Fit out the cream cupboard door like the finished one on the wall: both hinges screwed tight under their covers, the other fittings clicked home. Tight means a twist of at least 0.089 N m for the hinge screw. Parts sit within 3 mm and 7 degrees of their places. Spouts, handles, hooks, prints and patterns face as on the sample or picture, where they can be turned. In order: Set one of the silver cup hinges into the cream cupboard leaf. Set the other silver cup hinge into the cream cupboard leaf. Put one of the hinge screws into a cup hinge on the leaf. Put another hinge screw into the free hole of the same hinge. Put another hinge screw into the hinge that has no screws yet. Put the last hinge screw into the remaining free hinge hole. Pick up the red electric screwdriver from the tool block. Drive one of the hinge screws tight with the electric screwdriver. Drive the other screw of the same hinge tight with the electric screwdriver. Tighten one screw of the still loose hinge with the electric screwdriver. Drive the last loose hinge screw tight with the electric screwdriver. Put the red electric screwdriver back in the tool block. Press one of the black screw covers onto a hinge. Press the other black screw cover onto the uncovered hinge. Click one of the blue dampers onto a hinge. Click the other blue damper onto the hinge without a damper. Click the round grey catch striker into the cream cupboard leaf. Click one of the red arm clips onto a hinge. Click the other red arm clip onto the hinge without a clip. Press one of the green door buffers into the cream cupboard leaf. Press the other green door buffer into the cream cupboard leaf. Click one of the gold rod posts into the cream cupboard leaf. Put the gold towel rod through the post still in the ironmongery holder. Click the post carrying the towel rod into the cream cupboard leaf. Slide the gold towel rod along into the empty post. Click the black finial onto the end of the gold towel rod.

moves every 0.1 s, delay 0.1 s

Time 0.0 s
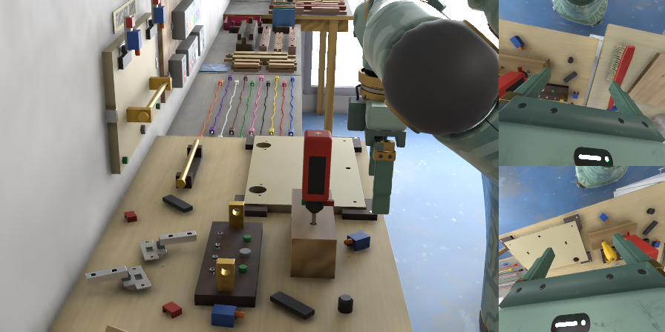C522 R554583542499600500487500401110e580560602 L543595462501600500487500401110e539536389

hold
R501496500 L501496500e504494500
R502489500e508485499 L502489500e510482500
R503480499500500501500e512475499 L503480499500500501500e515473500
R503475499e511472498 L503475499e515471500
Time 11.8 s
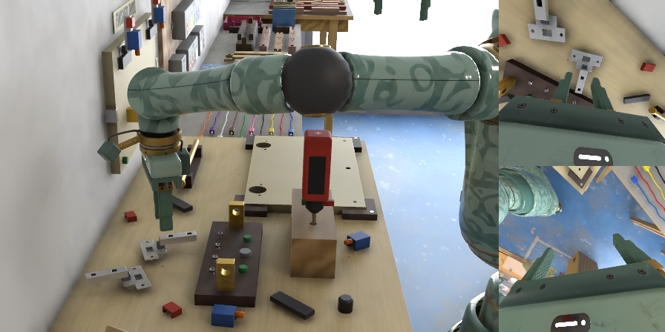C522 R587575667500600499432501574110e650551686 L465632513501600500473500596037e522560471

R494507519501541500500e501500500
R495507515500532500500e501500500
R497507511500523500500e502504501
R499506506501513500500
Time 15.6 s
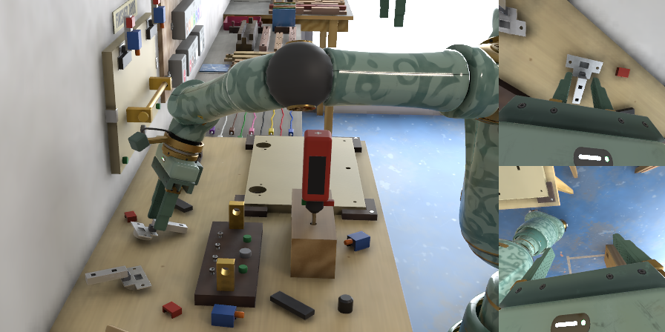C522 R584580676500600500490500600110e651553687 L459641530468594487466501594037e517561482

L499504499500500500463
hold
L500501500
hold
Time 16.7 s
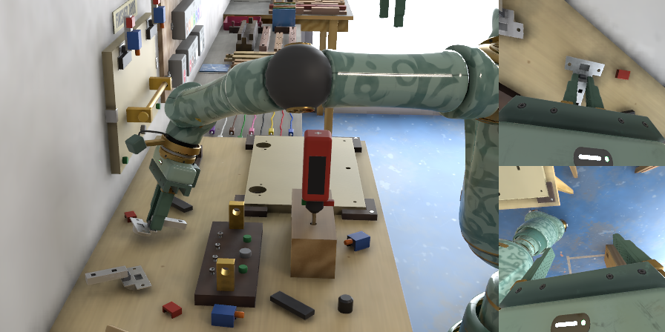C522 R584580676500600500490500600110e651553687 L459640529468594487466501594015e517562483

L505478504497510498500
L509483508494521495500
L514490513491532493500e500496502
L517495516489540492500e499497505
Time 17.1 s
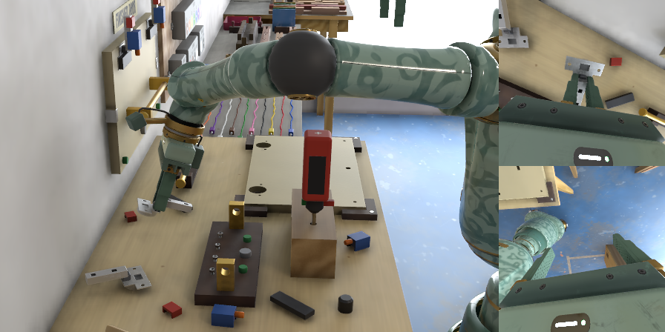C522 R584580676500600500490500600110e651553687 L461633531470595488483507598015e518557482

L519498518488545491500e498493511
L520499519489547490500
L521499519490547490500
L521499519490548491500
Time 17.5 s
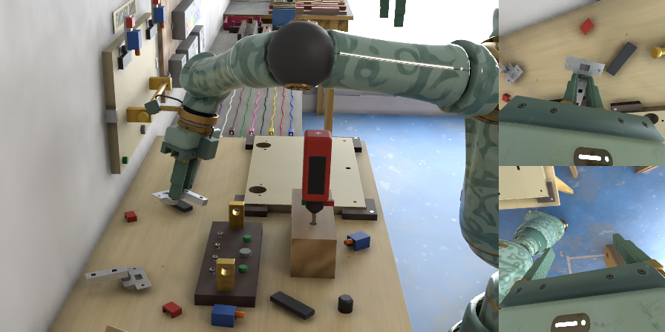C522 R584580676500600500490500600110e651553687 L470632540477597491556521580015e518555485

L520499519491548492500
L520499519492548492500
L521499519493548492500
L521499519494549492500
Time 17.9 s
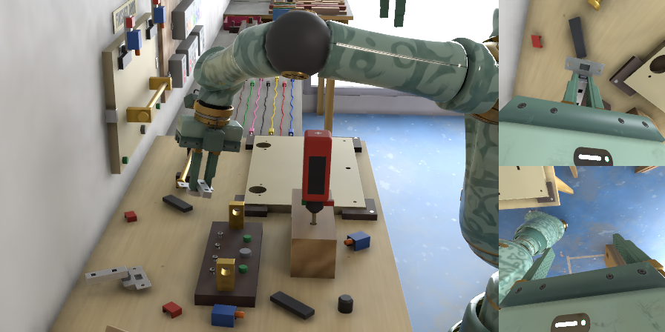C522 R584580676500600500490500600110e651553687 L479632549483598493597518519015e517552490

L521498520495550492500
L520498519496549493500
L520499519496549493500
L520499519497549493500
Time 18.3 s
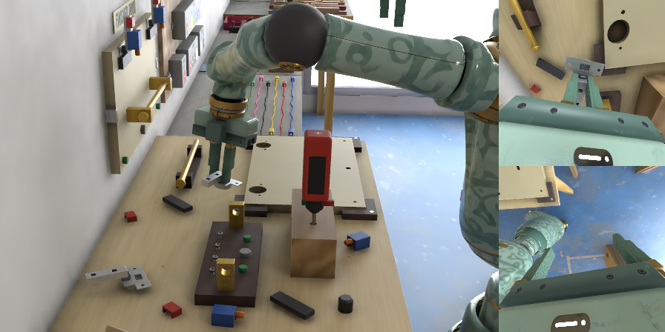C522 R584580676500600500490500600110e651553687 L488632557490599496584506446015e517551495

L520499519498549494500
L520499519499548494500
L519501517500545495500
L515503513501536496500
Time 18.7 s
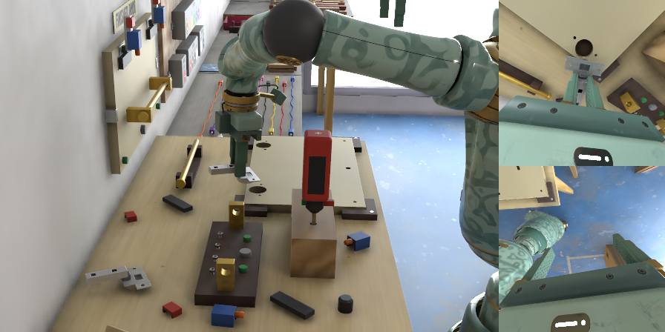C522 R584580676500600500490500600110e651553687 L496632566497600498526499403015e516550501

L510504509501525497500
L506503505500514498500
L503502502500506499500
L501501500
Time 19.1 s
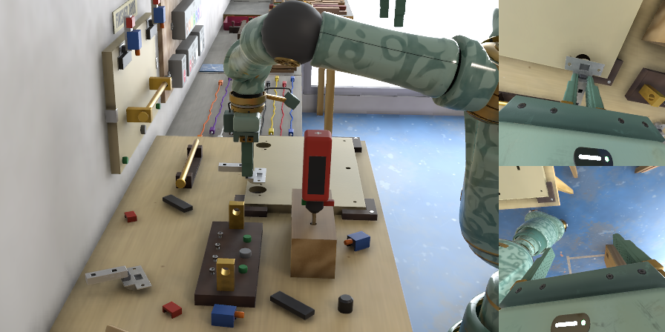C522 R584580676500600500490500600110e651553687 L500633569501600499494499400015e516551504

hold
L500500500
hold
hold
hold
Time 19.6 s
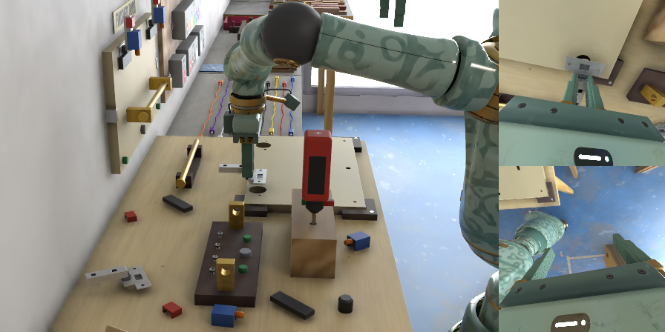C522 R584580676500600500490500600110e651553687 L500634570501600499493499400015e516552504

L501501500
L501504501500499500500
L501508501
L501511501
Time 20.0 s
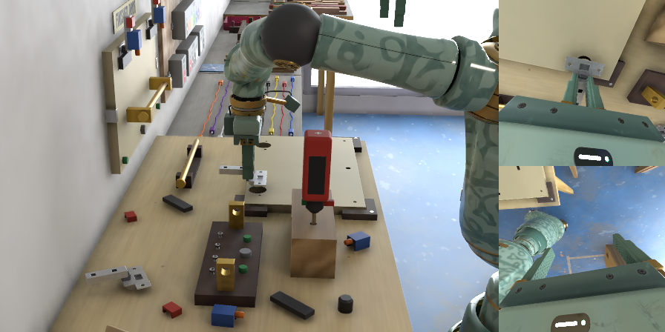C522 R584580676500600500490500600110e651553687 L501635570501600499493499400015e516552505

L501511500
L501509500
L500507500
L500506500
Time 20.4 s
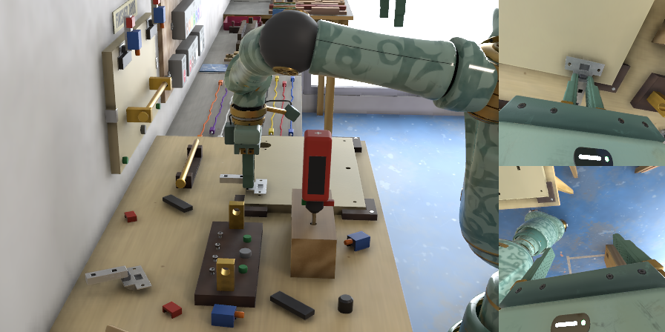C522 R584580676500600500490500600110e651553687 L501640570501600499493499400015e515555506

L500504500e500500502
L501503500e500500501
Le500500500
hold
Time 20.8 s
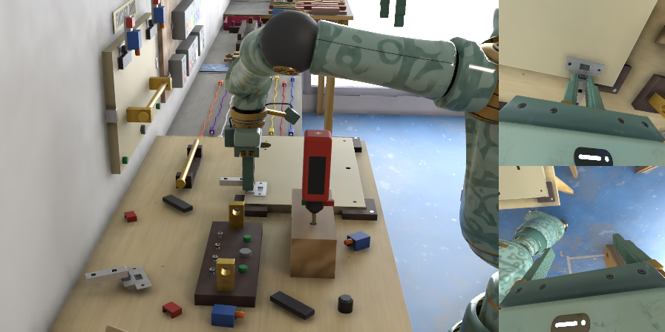C522 R584580676500600500490500600110e651553687 L501641570501600499494499400015e515555507

hold
hold
L501501500
L501500500
L501499500501500499513
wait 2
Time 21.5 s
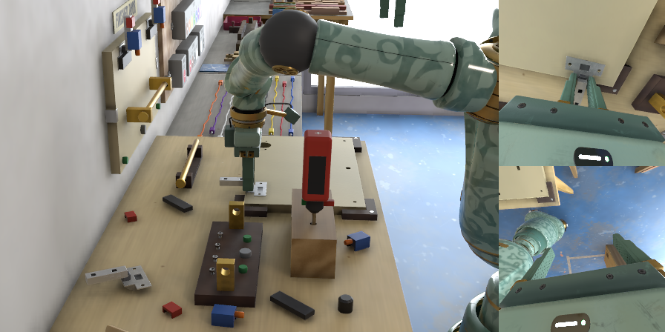C522 R584580676500600500490500600110e651553687 L501641570501600499494499400028e515555506

L500498500
L500496500
L500489499
L500483498
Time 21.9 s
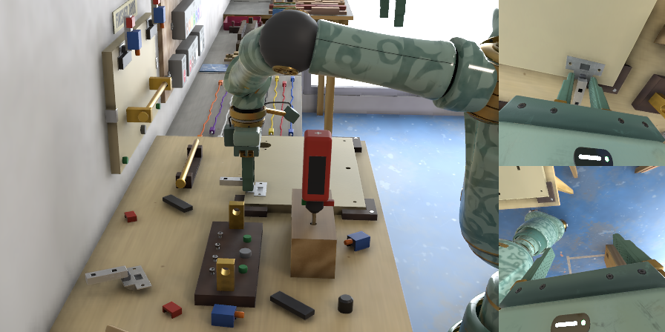C522 R584580676500600500490500600110e651553687 L501641570502600500494500400028e515555506

L498480495500499501500
L493479488499498502500
L485484474498496504500
L478490461498493505503
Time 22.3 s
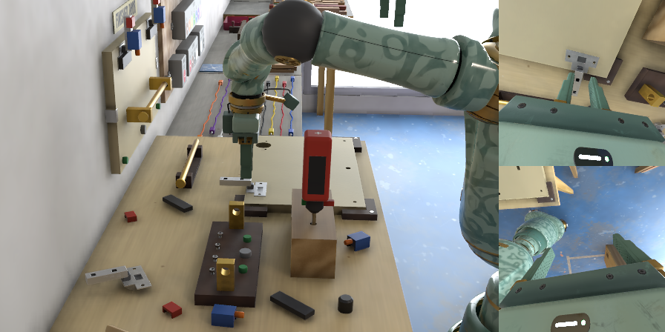C522 R584580676500600500490500600110e651553687 L499632568500600499495499400028e516550503

L471495450498492507500e503504459
L467498444497491508500e504510455
L466499442497490508500e507513456
Re499500500 L465498441497490509500e510513458
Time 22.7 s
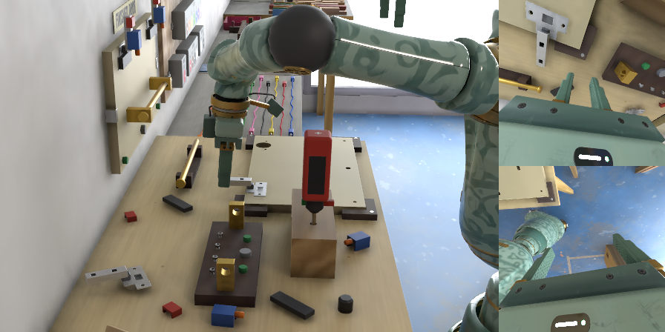C522 R584580676500600500490500600110e650554687 L487630547490599496507496400031e518551486

L465499441498491509500e512514461
L465498441498491509503e514513465
L466499440498490510500e514512468
L466498441498490510500
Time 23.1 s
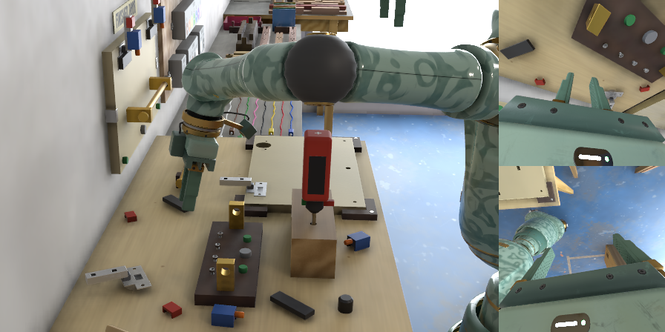C522 R584580676500600500490500600110e651553687 L472629522479597491522496402033e524557469

L466500443499491509500e512513478
L467500447499492509500e512513480
L475502456499494508500e508510487
L482504469499496505500e505509492
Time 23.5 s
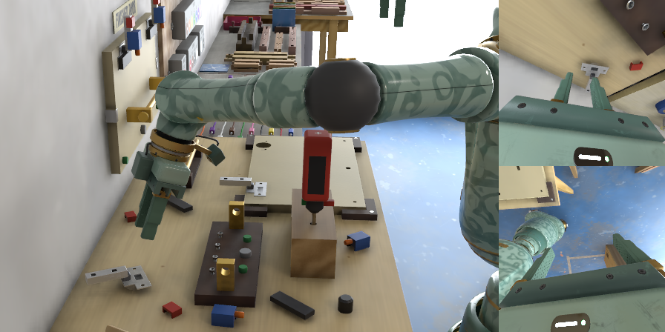C522 R584580676500600500490500600110e651553687 L457629497467594486535499406034e529562458

L490503484500497503503e503504496
L496503494
hold
hold
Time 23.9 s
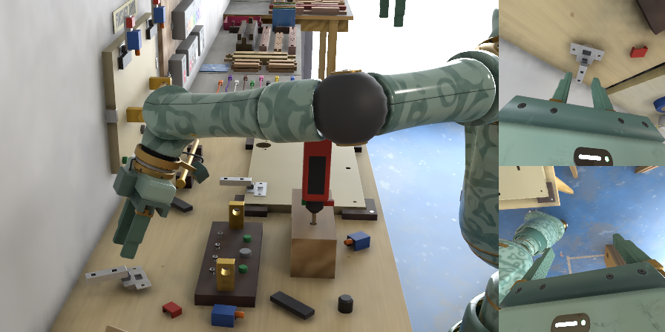C522 R584580676500600500490500600110e651553687 L452630488464592485540500408037e531564456

hold
hold
hold
L500502500
L499506500
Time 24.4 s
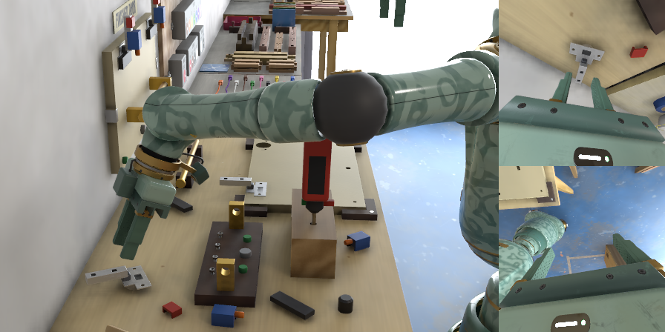C522 R584580676500600500490500600110e650553687 L452631488464592484540500408037e531564456

L498514499
L498520499500501500500
L499520499
L500516500
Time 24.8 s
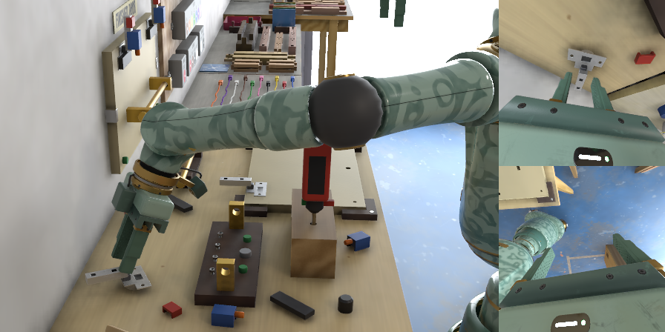C522 R584580676500600500490500600110e651553687 L451638488464592485539500408037e529566457

L501510500
L501505500500500500463
L500502499
L500501499
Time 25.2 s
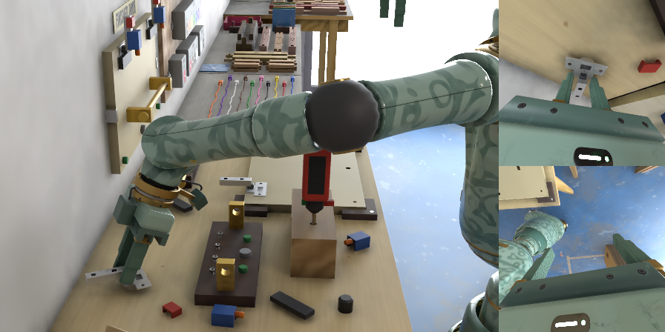C522 R584580676500600500490500600110e651553687 L451642488464592485539500408017e529567458

hold
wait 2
L500499500
L500496500
L500490500
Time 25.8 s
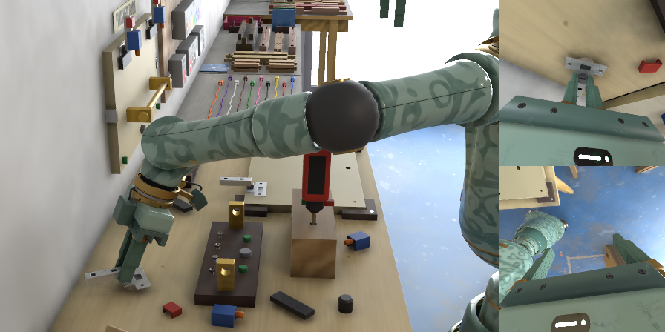C522 R584580676500600500490500600110e651553687 L451642488464592485539500408015e529568458

L501483501
L503478505
L506476513500501500500
L511480529500503500500
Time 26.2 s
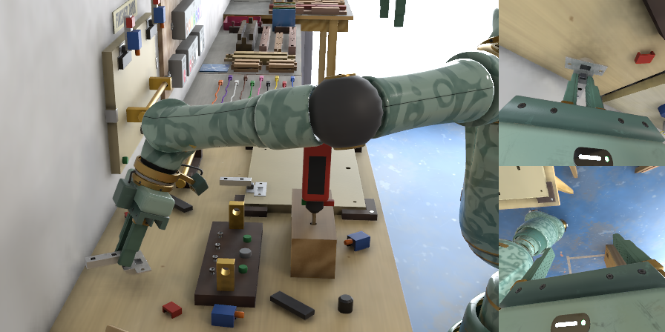C522 R584580675500600500490500600110e651553687 L451635489463592485539500408015e529566457

L516485543500504500500
L520488554500505499500
L523491560500505499500e486487525
L524493562500506500500
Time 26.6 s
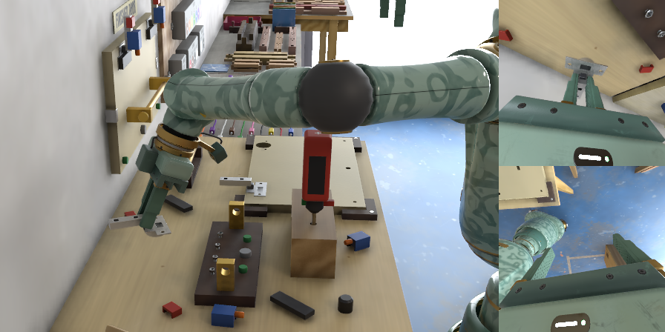C522 R584580676500600500490500600110e650553687 L458628506463592487533500406015e527562461

L524494563500506500500
L524497563501506499500
L524499563501506499500
L524499563501506500500
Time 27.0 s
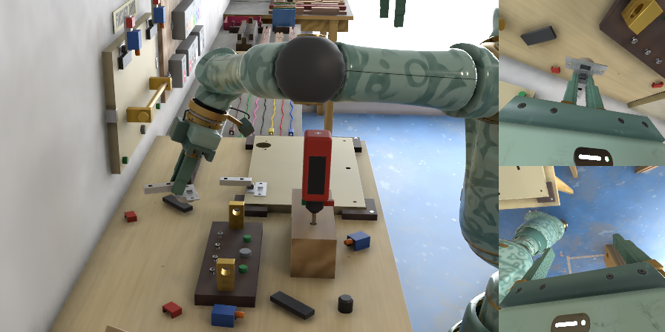C522 R584580676500600500490500600110e651553687 L468626534462592490525499403015e520558476

L524499563500506500500
L524499563500506500500
L524500563501506500500
L524500562501506500500
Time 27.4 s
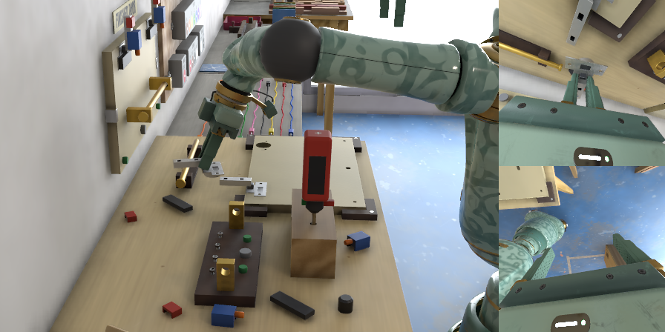C522 R584580676500600500490500600110e651553687 L480626565462592493516499401015e515556497

L524499562501506500500
L524500563500506500500
L523501563500506500500
L524503563501506500500
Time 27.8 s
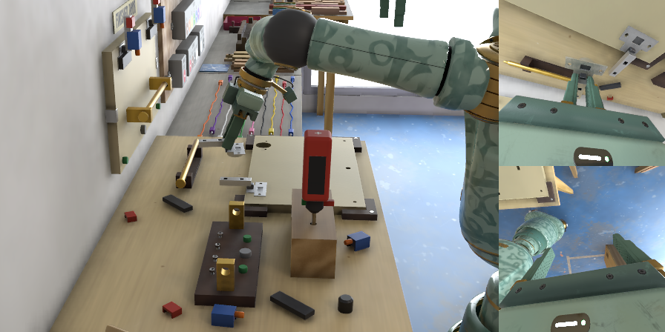C522 R584580676500600500490500600110e651553687 L489627590462592496508499400015e517557522

L523505562501506501500
L522506561501506501500
L521507557501506501500
L517508545501505501500
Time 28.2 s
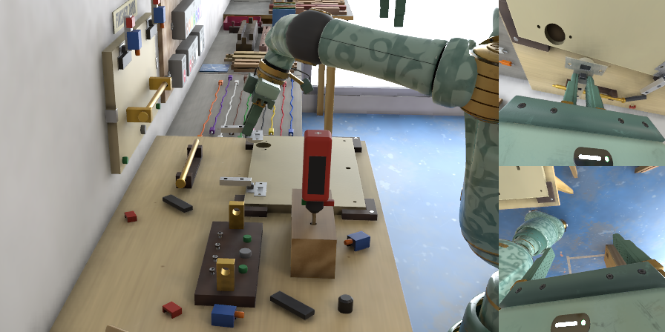C522 R584580676500600500490500600110e651553687 L501630620462592500498499400015e527562547

L511508532501504501500
L505505517
L501503505
hold
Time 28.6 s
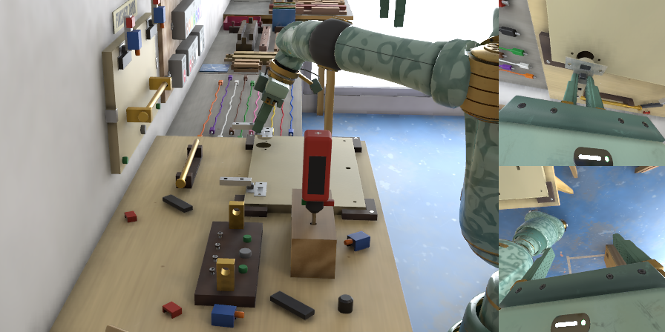C522 R584580676500600500490500600110e651553687 L506633633461592502494500400015e538568561

hold
L499499500
hold
hold
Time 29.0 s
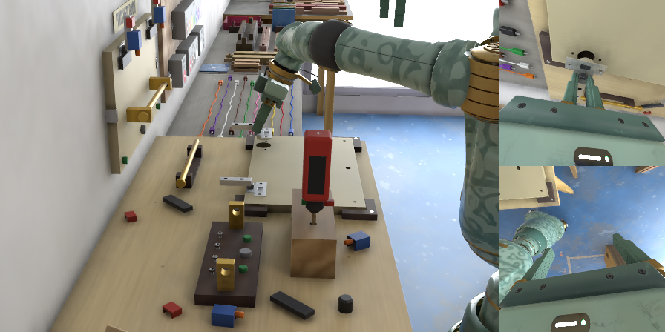C522 R584580676500600500490500600110e651553687 L505633633461592502494500400015e538568561

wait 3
L500499499
hold
L500499499
L500499499
hold
hold
L500502500
L500505500
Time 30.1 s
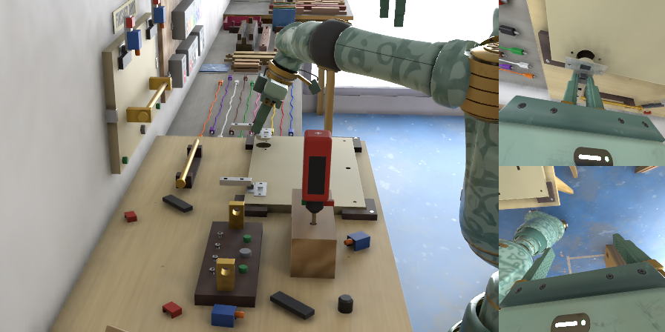C522 R584580676500600500490500600110e651553687 L505633632461592502494500400015e538568561

L501510499
L500513499500500501500
L500512499
L501509500
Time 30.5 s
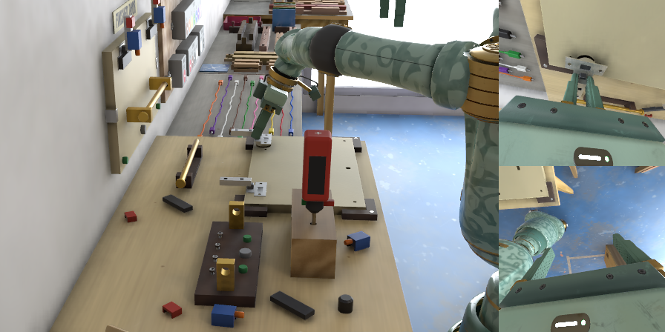C522 R584580676500600500490500600110e651553687 L505637632461592502494500400015e539571561

L500506500
L500503499
hold
hold
